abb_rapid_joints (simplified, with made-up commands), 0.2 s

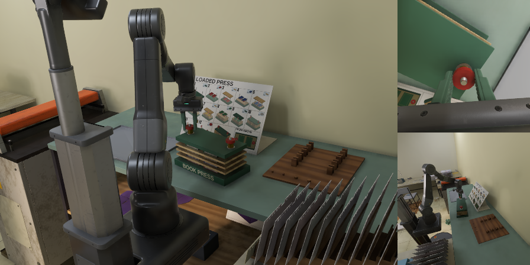R joints -31 31 88 0 60 6, 495 187 155, 0 0 -100, -42 91 0, 33. Torso joints 477. Base. Camera -685 -765 760, 73 56 -39, 59 -81 -7
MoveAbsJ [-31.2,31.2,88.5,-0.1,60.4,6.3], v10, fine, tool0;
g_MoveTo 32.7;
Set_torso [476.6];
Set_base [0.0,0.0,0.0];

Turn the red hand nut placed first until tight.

MoveAbsJ [-31.1,31.2,88.4,-0.1,60.5,10.2], v10, fine, tool0;
g_MoveTo 22.8;
Set_base [0.0,0.1,0.0];
